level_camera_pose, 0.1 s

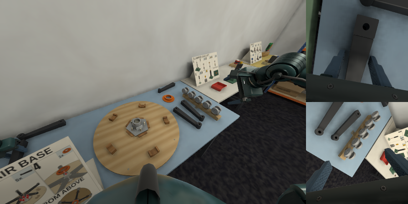R 366 272 411, -2 78 62, -3 -62 78, 110. L -727 560 244, -14 97 21, 85 0 53, 49. Base. Camera 581, 0 64 77, 100 0 0
R592568353498578562497438578110 L318640311486597521585500553049 B500500500

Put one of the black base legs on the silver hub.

L318640311486597521585501553009
